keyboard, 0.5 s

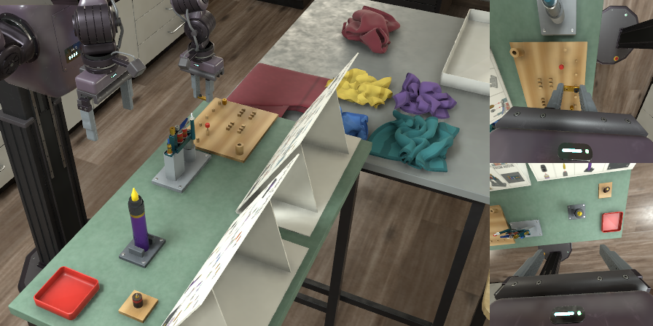R -268 720 1019, 0 100 0, -44 0 -90, 110. L -111 927 1425, 0 100 1, -86 0 51, 30. Base. Camera 1047, 0 63 77, 100 0 0

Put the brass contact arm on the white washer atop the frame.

L> a16 r60 s91 q4 x10
